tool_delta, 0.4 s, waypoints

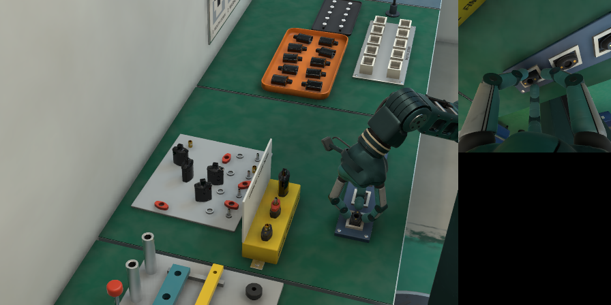R 257 947 1023, 1 100 -2, 97 0 23, 26, tips 0 -22 152, 18 11 153, -19 11 152. Base. Camera 979, 0 62 79, 100 0 0

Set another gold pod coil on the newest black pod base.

R500498465500500501501t500500500i500500500m501500500 B500500500
